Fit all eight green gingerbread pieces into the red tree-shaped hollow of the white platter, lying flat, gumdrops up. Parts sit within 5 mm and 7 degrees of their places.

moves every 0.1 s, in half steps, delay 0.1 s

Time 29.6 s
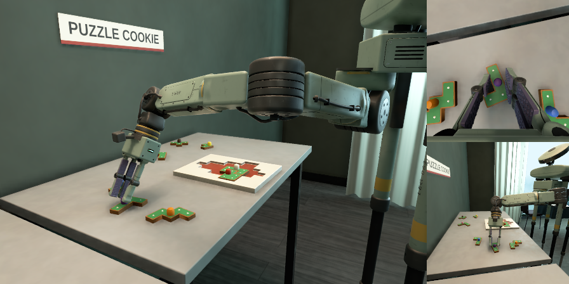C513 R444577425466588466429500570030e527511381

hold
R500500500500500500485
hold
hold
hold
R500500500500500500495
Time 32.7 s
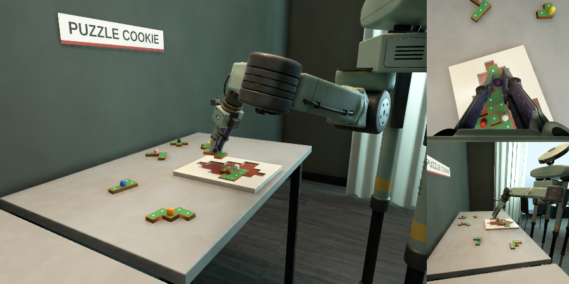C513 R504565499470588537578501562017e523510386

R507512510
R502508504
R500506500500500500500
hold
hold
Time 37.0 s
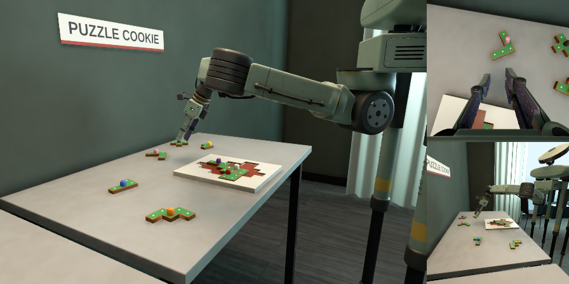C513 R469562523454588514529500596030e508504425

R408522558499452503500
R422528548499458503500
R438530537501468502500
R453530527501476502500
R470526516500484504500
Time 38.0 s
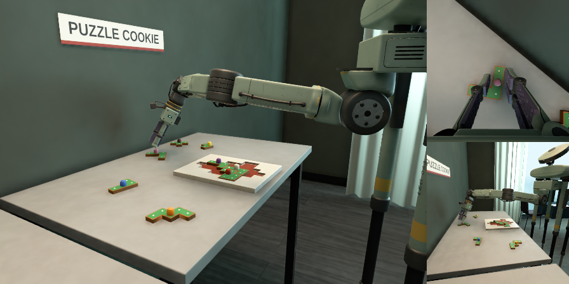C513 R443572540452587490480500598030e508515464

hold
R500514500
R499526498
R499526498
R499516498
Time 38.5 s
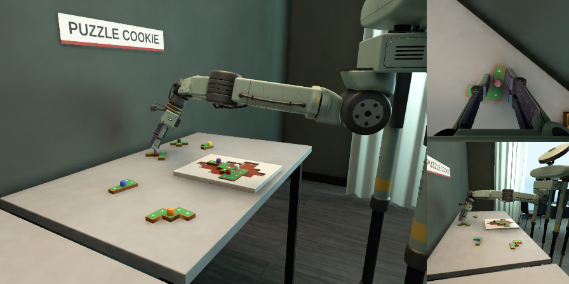C513 R442576540452587490480500598030e508517463

R500506500
hold
hold
R500500500500500500484
hold
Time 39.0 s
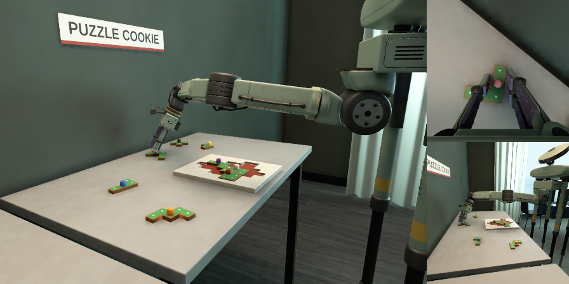C513 R442578540452587490480500598029e508517463

hold
hold
hold
hold
R501490502500500500496
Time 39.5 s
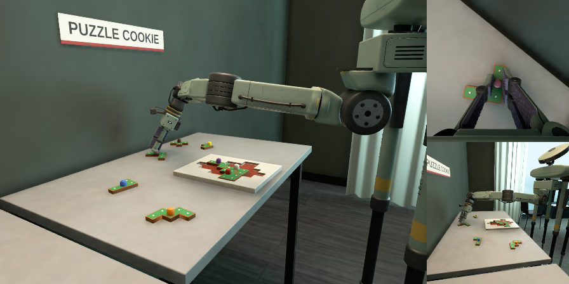C513 R442578540452587490480500598017e508517463

R503474501500502500500
R511458494500506500500
R522450486500514500500
R535450481499526498500
R551458473499536498500
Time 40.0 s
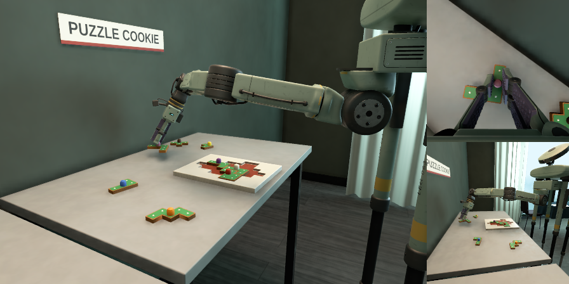C513 R447567538451587496492500600017e507510455

R565468465500544500500
R574476461501550497500
R576486460499554498500
R577494461499554498500
R579498461499554498500
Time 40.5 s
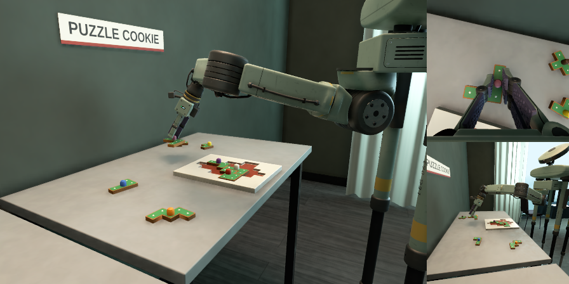C513 R467561527454587518538500593017e508504426

R578498459499554498500
R578500459499554498500
R577502461501554497500
R577502461501554497500e524532422
R577500461499554498500
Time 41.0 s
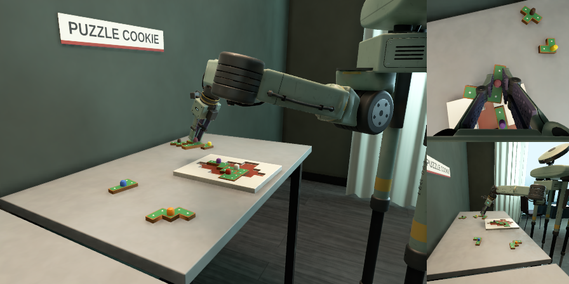C513 R488561516469587538578500562017e514509402

R577500461499554498500
R577502461499554498500
R579502461499556498500
R577502461499556498500
R579504461501556497500
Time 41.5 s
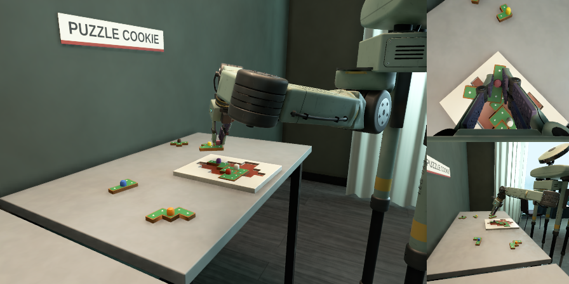C513 R509561505491587548599501516017e522517386

R579508461501554497500
R572512464500550500500
R568514466500548500500
R557516472499542498500
R545518478499532498500
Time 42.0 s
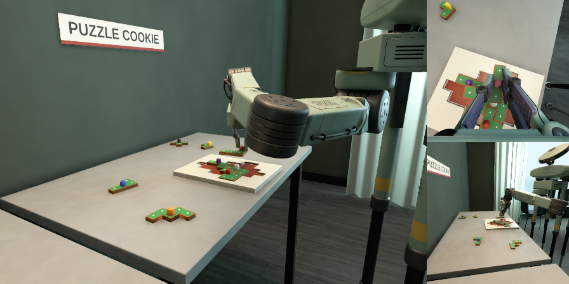C513 R528564495513587547596501471017e528528378

R532518483499522498500
R518516491499514498500
R509512495500508500500
R504508498
R500506500
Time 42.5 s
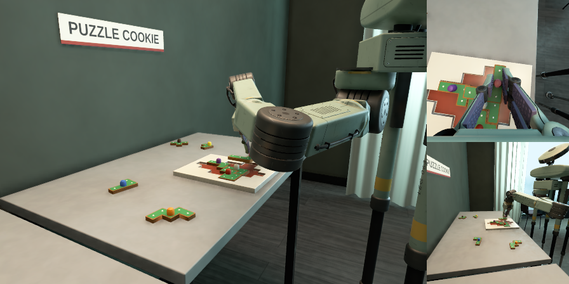C513 R533568493519587545591501459017e529531377

hold
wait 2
R500500500
R500504500
R501510502500498500500
R501512502
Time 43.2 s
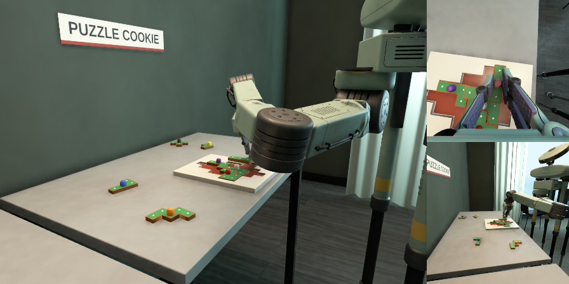C513 R533569493519587545592501460017e529532377

R501510502
R500510500
R500512500
R500510500
R500508500
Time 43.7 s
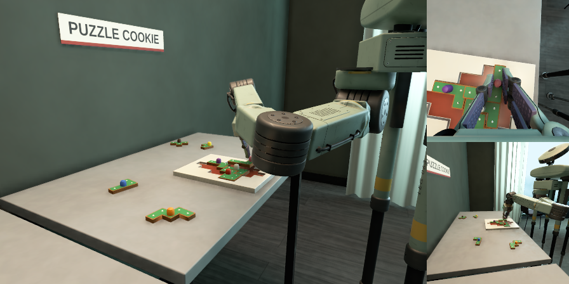C513 R533572493519587545592500460017e529533376

R499508498
R497506499
R497506499
R498508501
R500510500
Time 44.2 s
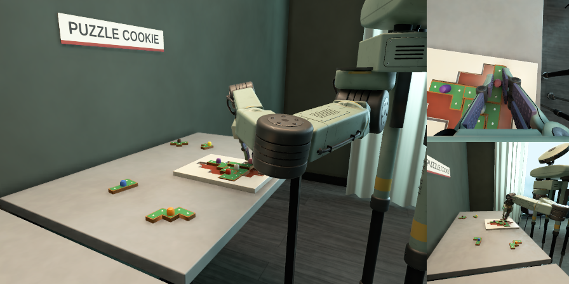C513 R533574493519587545592500460017e530535376

R502508499
R502504499
R500502500
hold
hold
R500500500500500500513
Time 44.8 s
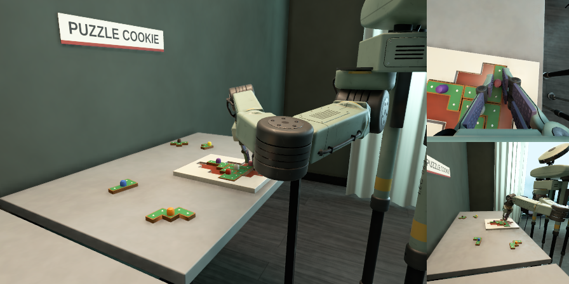C513 R533575493519587545592500460017e530535376

hold
hold
hold
hold
hold
R500492500
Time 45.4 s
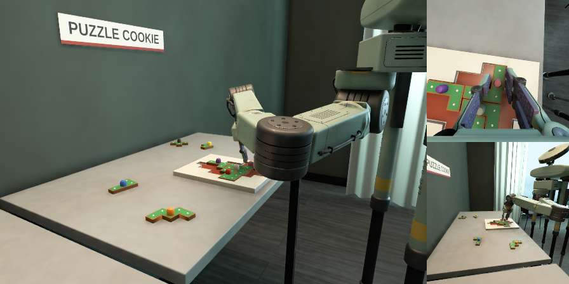C513 R533575493519587545592500460030e530535376

R499478498
R492466489500496500500
R481460472500492500500
R466460453500488500500e538496464
R452464430497484499500
